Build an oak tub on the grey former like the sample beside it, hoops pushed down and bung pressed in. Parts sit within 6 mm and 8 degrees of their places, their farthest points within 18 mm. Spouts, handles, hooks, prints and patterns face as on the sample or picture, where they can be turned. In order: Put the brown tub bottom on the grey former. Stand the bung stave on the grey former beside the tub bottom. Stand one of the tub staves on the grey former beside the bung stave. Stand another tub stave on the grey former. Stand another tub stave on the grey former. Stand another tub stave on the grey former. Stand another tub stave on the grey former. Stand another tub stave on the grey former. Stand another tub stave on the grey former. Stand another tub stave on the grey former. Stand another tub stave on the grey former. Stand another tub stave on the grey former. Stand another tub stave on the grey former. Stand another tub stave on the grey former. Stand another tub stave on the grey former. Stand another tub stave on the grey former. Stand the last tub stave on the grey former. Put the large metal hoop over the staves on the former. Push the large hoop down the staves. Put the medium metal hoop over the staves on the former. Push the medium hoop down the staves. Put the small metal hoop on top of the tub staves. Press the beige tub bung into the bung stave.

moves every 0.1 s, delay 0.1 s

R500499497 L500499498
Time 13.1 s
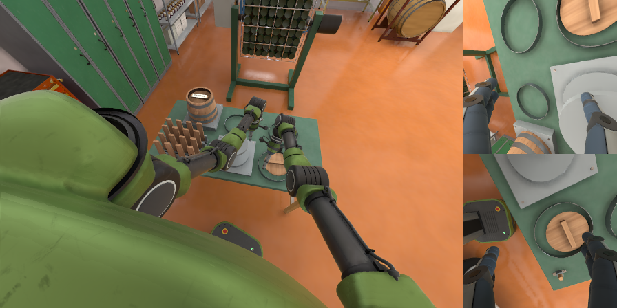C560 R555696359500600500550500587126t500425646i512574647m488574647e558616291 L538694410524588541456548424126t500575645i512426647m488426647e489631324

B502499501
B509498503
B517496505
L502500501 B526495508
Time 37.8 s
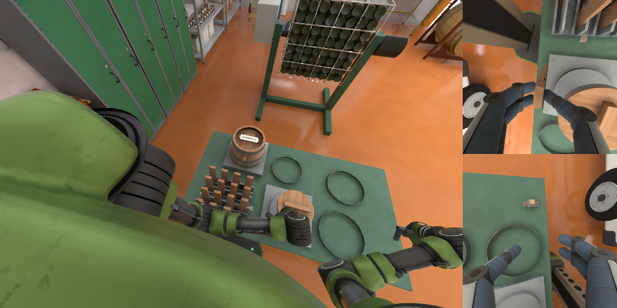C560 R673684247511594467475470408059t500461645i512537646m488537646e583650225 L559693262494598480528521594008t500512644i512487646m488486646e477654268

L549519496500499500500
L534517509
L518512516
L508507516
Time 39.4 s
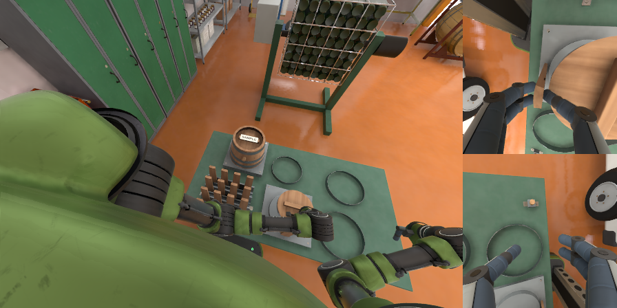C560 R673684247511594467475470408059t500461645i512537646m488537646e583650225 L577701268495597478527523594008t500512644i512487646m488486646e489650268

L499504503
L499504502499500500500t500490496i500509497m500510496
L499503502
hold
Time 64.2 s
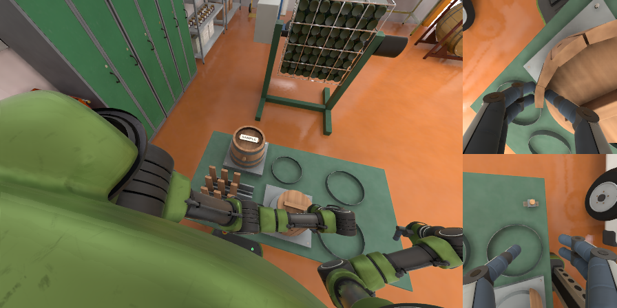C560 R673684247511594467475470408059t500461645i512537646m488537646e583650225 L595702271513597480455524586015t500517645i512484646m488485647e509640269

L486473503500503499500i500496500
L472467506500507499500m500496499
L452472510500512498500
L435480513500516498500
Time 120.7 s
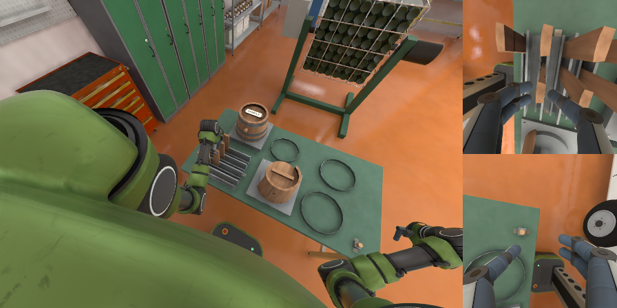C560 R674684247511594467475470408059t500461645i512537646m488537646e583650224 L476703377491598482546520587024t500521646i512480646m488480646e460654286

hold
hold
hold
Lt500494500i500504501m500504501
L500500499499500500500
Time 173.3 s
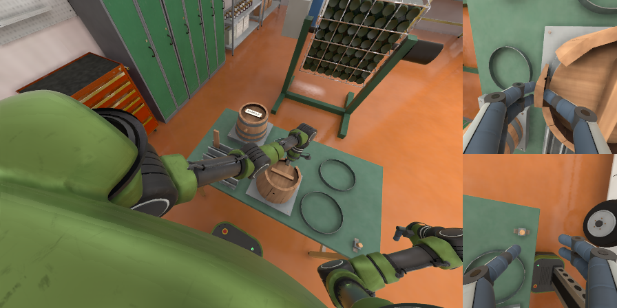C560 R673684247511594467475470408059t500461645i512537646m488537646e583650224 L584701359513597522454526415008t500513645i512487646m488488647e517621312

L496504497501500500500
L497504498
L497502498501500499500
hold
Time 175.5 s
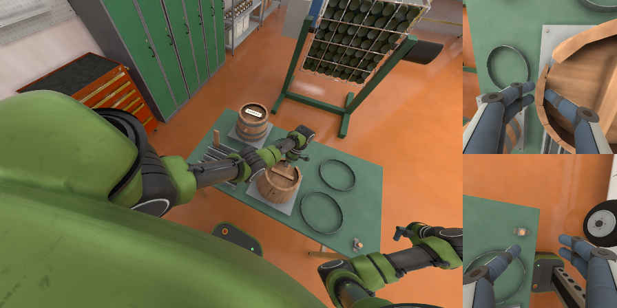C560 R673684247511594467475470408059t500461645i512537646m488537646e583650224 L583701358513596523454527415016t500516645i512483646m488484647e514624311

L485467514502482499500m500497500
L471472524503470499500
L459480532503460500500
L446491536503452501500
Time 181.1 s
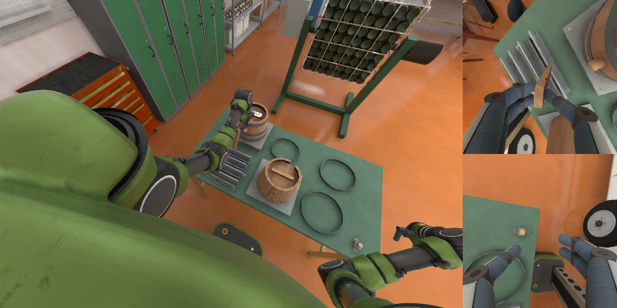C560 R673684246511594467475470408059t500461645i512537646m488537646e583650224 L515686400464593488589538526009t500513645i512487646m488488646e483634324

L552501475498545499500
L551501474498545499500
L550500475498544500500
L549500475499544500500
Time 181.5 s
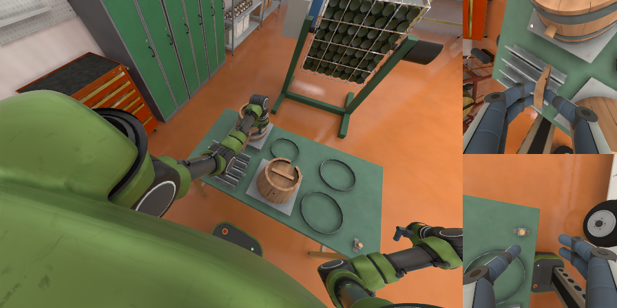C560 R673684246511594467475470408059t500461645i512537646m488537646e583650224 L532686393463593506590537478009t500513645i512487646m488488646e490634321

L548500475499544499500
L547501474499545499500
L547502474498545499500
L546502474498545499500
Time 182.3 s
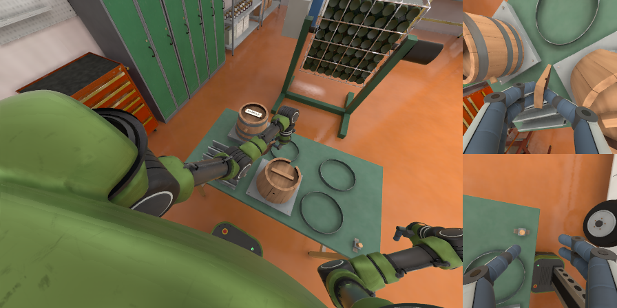C560 R673684247511594467475470408059t500461645i512537646m488537646e583650224 L564688377485593533528536411009t500513645i512487646m488488646e505629315

L545501474499545499500
L545501475499545499500
L544501475499545499500
L543500476499545498500
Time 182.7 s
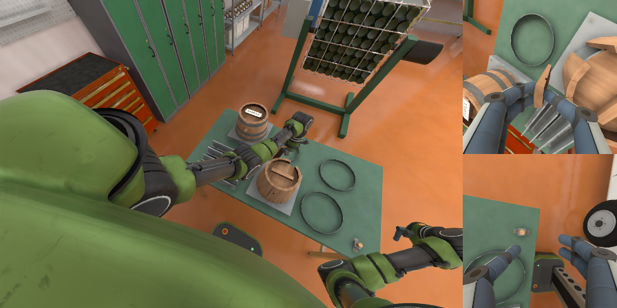C560 R673684247511594467475470408059t500461645i512537646m488537646e583650224 L578689371501594535487535407009t500513645i512487646m488488646e511625313

L541501475499544498500
L537506473499544497500
L530512472499541498500
L516519473499532498500
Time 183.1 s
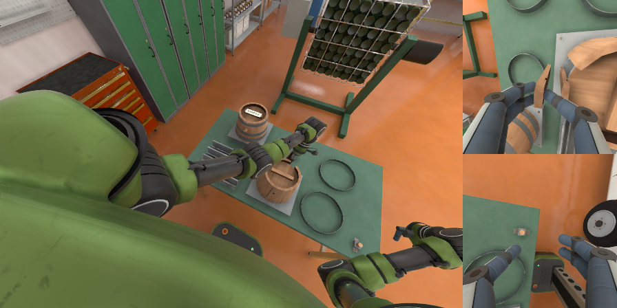C560 R673684247511594467475470408059t500461645i512537646m488537646e582650224 L594691361522594527440535428009t500513645i512487646m488488646e521617312

L503524476499521499500
L494524483
L492518490
L494510495500501500500
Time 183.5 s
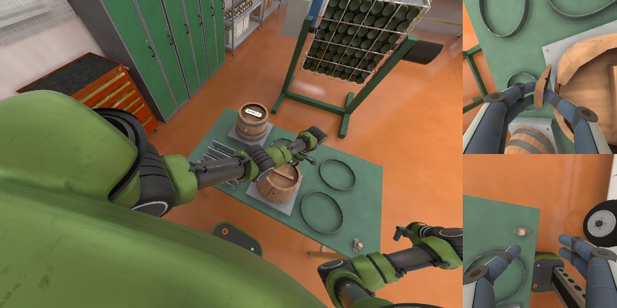C560 R673684247511594467475470408059t500461645i512537646m488537646e582650224 L595699355527594522428535440009t500513645i512487646m488488646e520619309

hold
hold
L498499499
hold
hold
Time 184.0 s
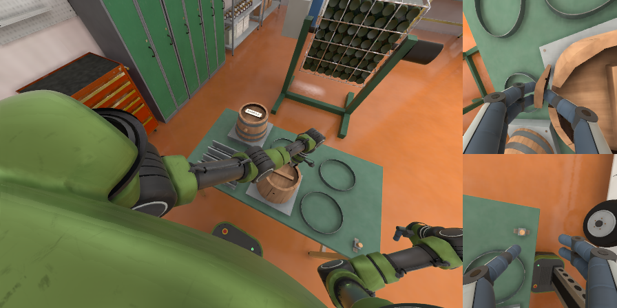C560 R673685247511594467475470408059t500461645i512537646m488537646e582650224 L594700354527594522428534440009t500513645i512487646m488488646e520619309

hold
hold
L496498500
hold
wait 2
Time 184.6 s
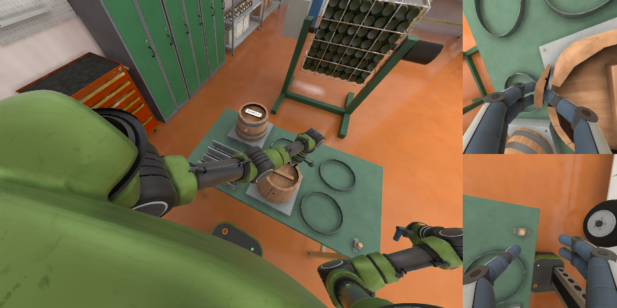C560 R673684247511594467475470408059t500461645i512537646m488537646e582650224 L594700355527594522428534440009t500513645i512487646m488488646e520620309

hold
L500501501498501502500
L499501501497501503500
L497501498497501503500
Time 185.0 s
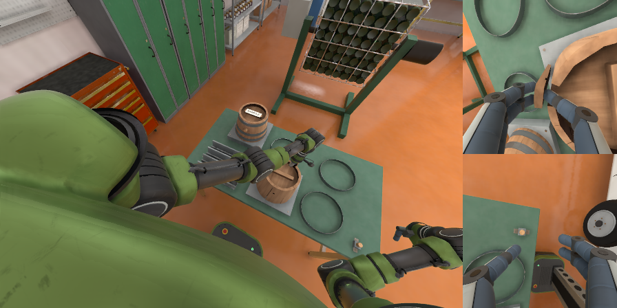C560 R673684247511594467475470408059t500461645i512537646m488537646e583650224 L594700355526594521427534440009t500513645i512487646m488488646e521619309

L492501494
L490501492498500502500
L489501492
L491502494
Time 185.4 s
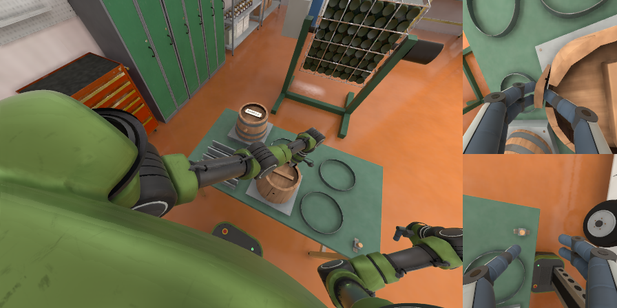C560 R673684247511594467475470408059t500461645i512537646m488537646e582650224 L592701353523596518426529440009t500513645i512487646m488488646e521617310

L494503496
L496504498501500499500
L496504498
L497503498
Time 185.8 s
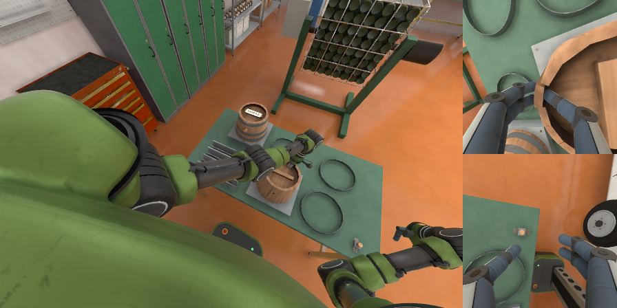C560 R673684247511594467475470408059t500461645i512537646m488537646e583650224 L591702352523596518426529439009t500513645i512487646m488488646e521619309

hold
hold
hold
hold
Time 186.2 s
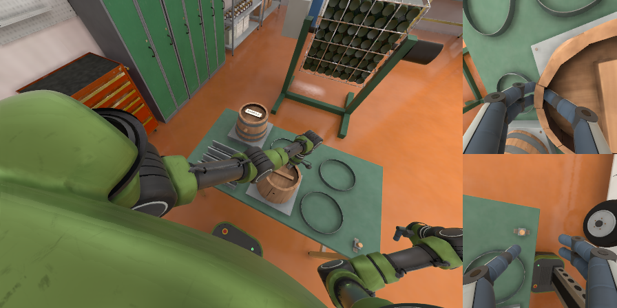C560 R673684247511594467475470408059t500461645i512537646m488537646e583650224 L591703352523596518426530440009t500513645i512487646m488488646e520620309

R496502501501499500500 Lt500492497i500507498m500507498
R492505502501499501500 L498498499t500497499i500502499m500502499
R487510502502498502500 Lt500501500i500499500m500499500
R482513503503497503500 L497496499t500502500i500498500m500498500
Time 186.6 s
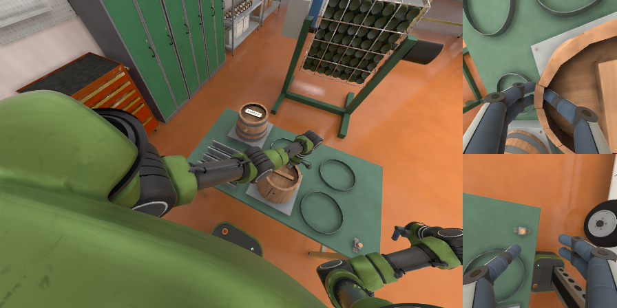C560 R672686247511594468475471407059t500461645i512537646m488537646e582651224 L591703352523596518426530440010t500514645i512487646m488487646e520620309

R477518504504496504500 L497490499t500503500i500497500m500497500
R473522506505495504500 L498482498501501499500t500504500i500496500m500496500
R469527506506494505500 L501472493504507497500t500505500i500496500m500495500
R466529507506494506500 L503465485508515495500
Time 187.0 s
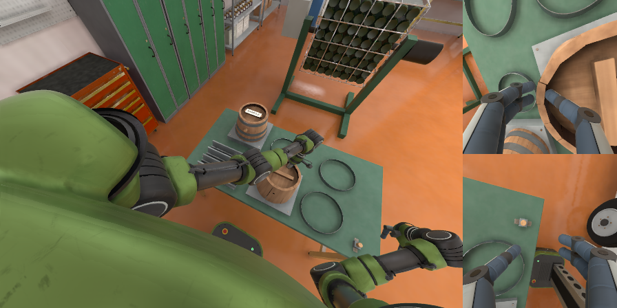C560 R665692249508596472481474405059t500461645i512537646m488537646e577652222 L591700352524595519426530440017t500518645i512483646m488484647e518622308

R465530507506494506500 L501469468513527493500i500498500
R465530508506494506500 L495478451517538492500
R465530508506494506500 L485488435518545494500m500499500
R464529508506494506500 L476495427517547497500
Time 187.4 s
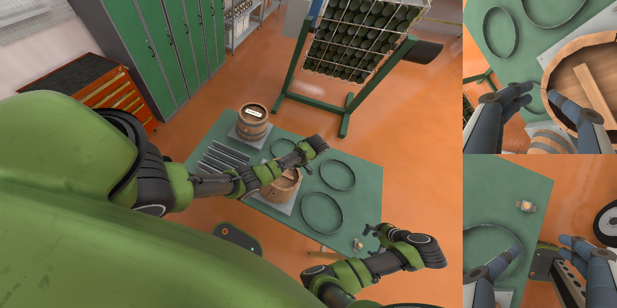C560 R654702252503598479489480403059t500461645i512537646m488537646e569654220 L592691341538590522415543471023t500521645i512481646m488481647e510634297

R464529508506494507500 L469498424515546501500
R464529508506495507500 L465501425513544504500
R464530508506495507500 L462508428511542507500
R465530508506495507500 L460517432510541509500
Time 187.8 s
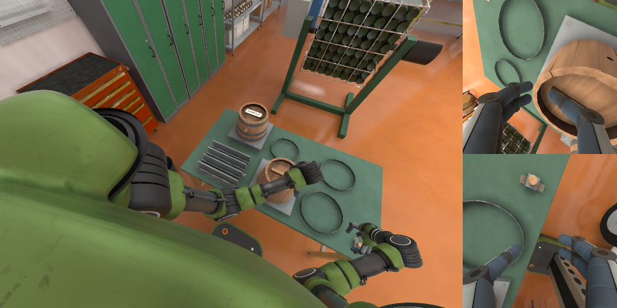C560 R643712255497599486497486401059t500461645i512537646m488537646e563655218 L583690317547587515413543524023t500521645i512481646m488480647e493648282

R465530508506495506500 L459530438509540510500
R464530508506495506500 L459541444509539510500
R464529508506495506500 L459549449510539510500
R465528508506495507500 L458552452510540510500
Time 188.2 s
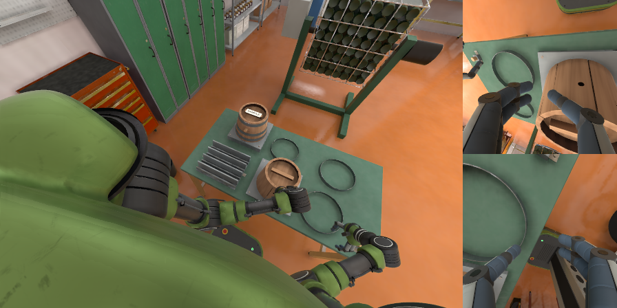C560 R631723258490599492504492400059t500461645i512537646m488537646e557656217 L570700296541591504430529565023t500521645i512481646m488480647e476654273

R468526507505496506500 L458553453510541510500
R472523507504497506500 L458554454510542510500
R476519505504497505500 L458553454511543509500
R480515505 L459552456511543508500
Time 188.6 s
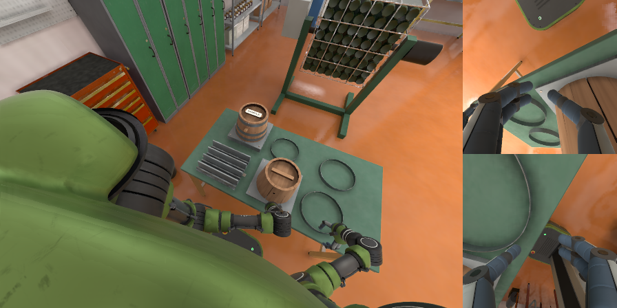C560 R621731260483599496509498400059t500461645i512537646m488537646e553656215 L557718281531595498465513593023t500521645i512481646m488480647e461656270

R484512503503498503500 L463545461510539507500
R487510503 L469537468508533506500
R490507502501499502500 L478526477506525504500
R493505501501499501500 L485518484503517502500
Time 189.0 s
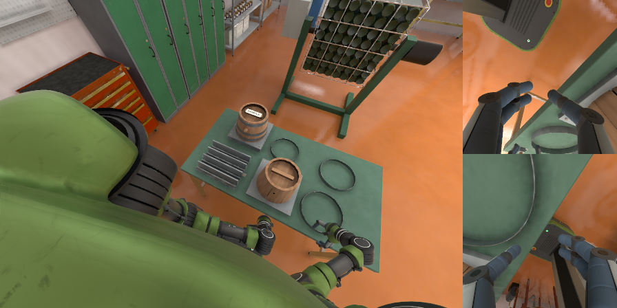C560 R616735262480598499511501401059t500461645i512537646m488537646e552656215 L545733268522598498507500600023t500521645i512481646m488480647e452655272

L491510491502510501500
R497501500
hold
hold
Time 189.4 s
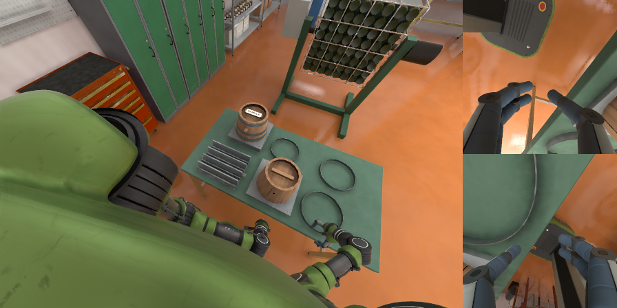C560 R615737262479598499512502401059t500461645i512537646m488537646e552656215 L542736265520598498519498598023t500521645i512481646m488480647e449655273

hold
hold
hold
L500500499
L501500499
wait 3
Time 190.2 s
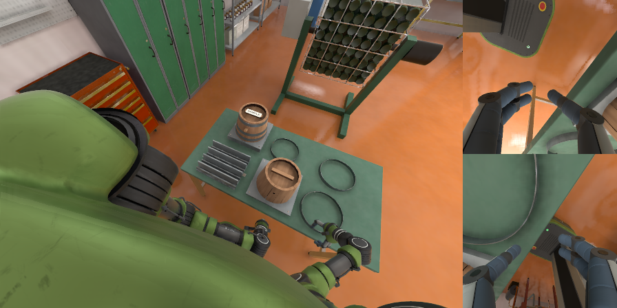C560 R615737262479598499512502401059t500461645i512537646m488537646e552656215 L543736265520598498519498598023t500521645i512481646m488480647e450655273

hold
L499500500 B505496500
B514489501
B525482502
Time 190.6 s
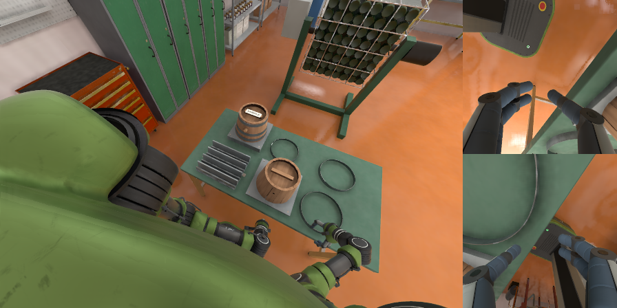C559 R615736262480598500512502401059t500461645i512537646m488537646e553656215 L544736266520598498519498598023t500521645i512481646m488480647e450655273

B534475503
R505503502 B541470503
B546465503
B550463504
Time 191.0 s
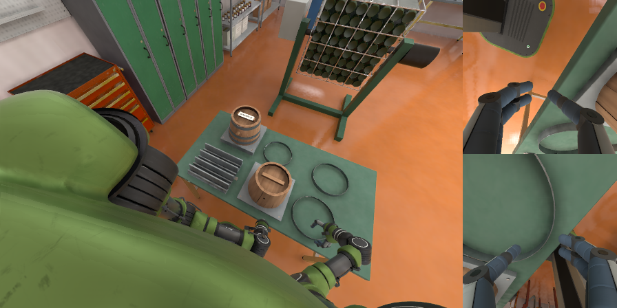C559 R615736262479598499512502401059t500461645i512537646m488537646e550656214 L543737265520598498519498598023t500521645i512481646m488480647e448655272

B552462504
B551463504
B548464503
B543468503
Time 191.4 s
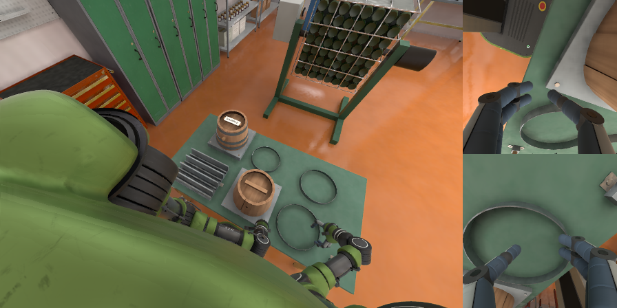C560 R614737262479598499512502401059t500461645i512537646m488537646e548656213 L542737265520598498519498598023t500521645i512481646m488480647e446655271

B536473503
B528479502
B519485502
B510493501
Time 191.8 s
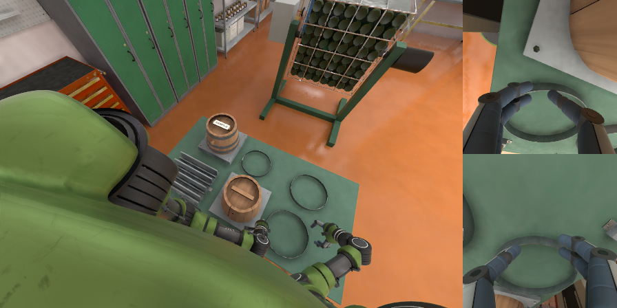C560 R613737261479598499512502401059t500461645i512537646m488537646e548656213 L541737265520598498519498598023t500521645i512481646m488480647e446655272

hold
hold
hold
hold
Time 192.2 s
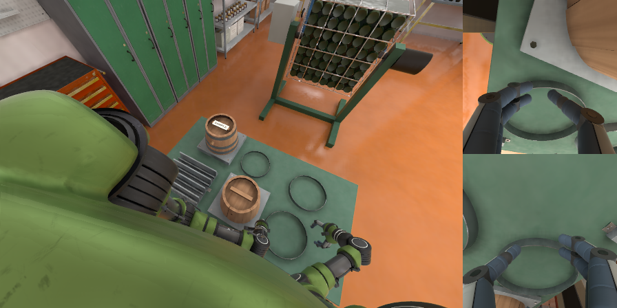C560 R614736262479598499512502401059t500461645i512537646m488537646e552656215 L542736265520598498519498598023t500521645i512481646m488480647e450655273

hold
R498509501 L500508500t500507500i500493500m500494500
R494516501 L497516499t500515500i500485500m500485500
R491523500 L496522499t500517500i500483500m500483500
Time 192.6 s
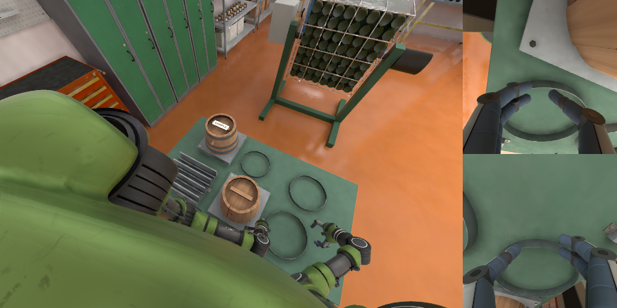C560 R614739262479598499512502401059t500461645i512537646m488537646e551656215 L542739265520598498519498598036t500527645i512475646m488475647e450655273

R492524500 L497524499
R493523500 L500523499
R494519500 L503519499t500502500
R492512500 L507513499
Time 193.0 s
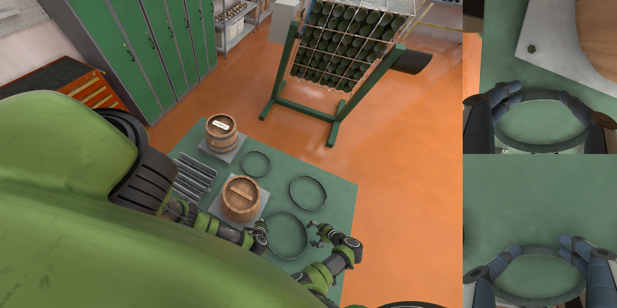C560 R612747262479598499512502401059t500461645i512537646m488537646e554656215 L543746265520598498519498598059t500539645i512463646m488463647e454655272

R489506500 L509507499
R487502500 L511502499
R488500500 L510500499
R487500499 L510499499i500500501
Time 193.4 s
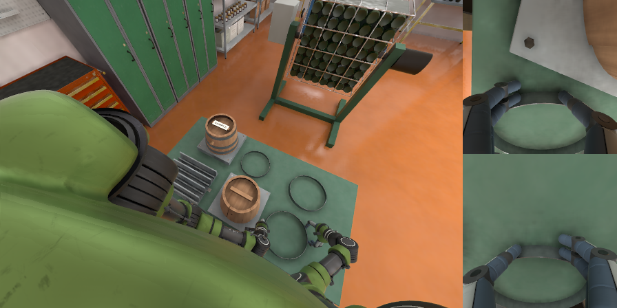C560 R610748263481598500511502401059t500462645i512537646m488539647e552656215 L544748265519598499518498598059t500538645i512462646m488462647e456656271

R488499499 L510497498t500501501
R489494499t500498501 L509491498t500502501
R489485498m500496500 L509483498m500503500
R489471499m500495500 L509467497499500498500t500503501
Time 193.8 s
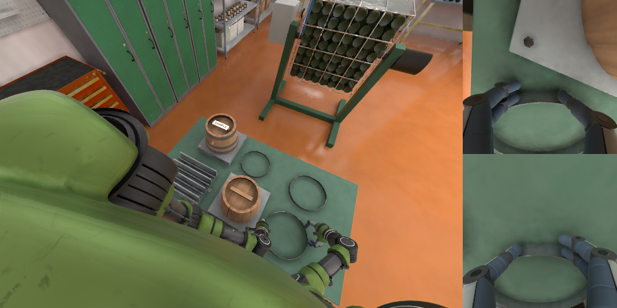C560 R610746263481598500511502401060t500462645i512537646m488541647e551656214 L544747265518598499518498598059t500537645i512462647m488460647e456656271

R489456499500498502500m500494500 L508451497m500504500
R488441501500496502500t500498500m500493500 L507435496500498497500
R487428504500495503500m500493500 L506423494500497497500t500503500m500505500
R486421507499493503500m500492499 L505415493500495497500
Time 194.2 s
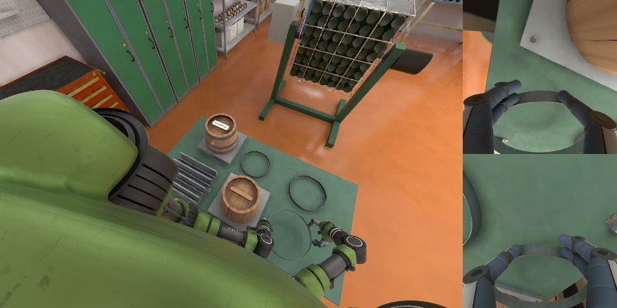C560 R610731264482598500513502401061t500461646i512537646m488541647e546655212 L544733265517598499516498599060t500538646i512462647m488460647e452655272

R485418509499492503500 L504412493499494497500
R479420513499492503500m500492499 L499413497499493497500m500505500
R471424518499492503500m500491499 L491418504500494497500m500506500
R456436526 L476431516500496497500m500506499
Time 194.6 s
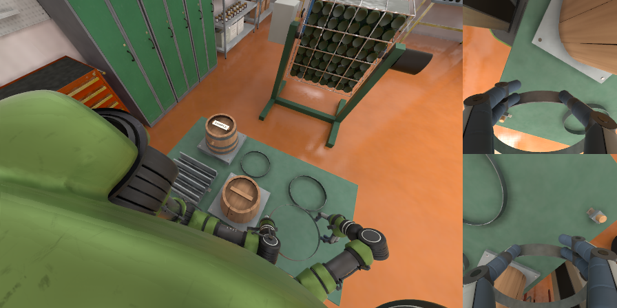C560 R607702269483598498521502402061t500461645i512537646m488540647e545655211 L541703264518598500508498600060t500539646i512462647m488461647e448655273

R442452534499496504500m500490499 L461447528
R430471540 L448467539500499498500m500506499
R423487545m500489499 L442482545t500502499m500506499
R420497546 L439493548
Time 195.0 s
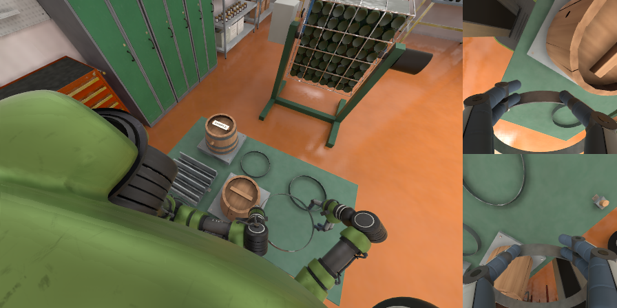C560 R593689280482598497524501403061t500460645i512537646m488540647e545655208 L527690274517599500505499600061t500540646i512462647m488461647e437653276

R420501546500499503500m500489499 L439497548
R423503543m500488499 L442499546t500501500
R428503540t500501500i500499500m500493499 L447499542t500500501m500506500
R436503535t500505500i500496500m500495500 L455498536m500507500
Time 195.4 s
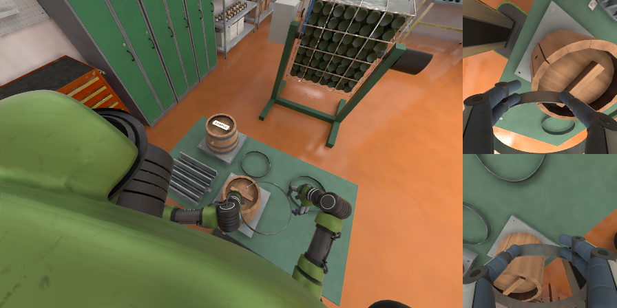C560 R571690295483598497524501403062t500460645i512537646m488539647e548655204 L505691289517599500505499600061t500540645i512462647m488461646e412643271

R444502530t500510499i500493499m500493499 L463497531
R452502525t500511498i500493499m500490499 L470497527
R458501521t500507499i500497500m500489499 L476498524m500508499
R463501518t500503500i500501501m500489500 L481498521t500501500m500509499
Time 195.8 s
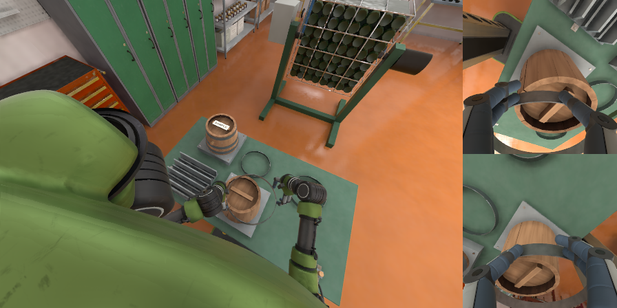C560 R556690306482598497524501403055t500465645i512531646m488544647e553655208 L490691299517599499506500600060t500539646i512462647m488460647e403633245

R468501515t500501500i500503500m500490499 L485497519
R473500511t500499500i500503500 L491496516
R479500507i500503500m500491499 L496496513m500510499
R484500503t500498501m500492500 L501496508
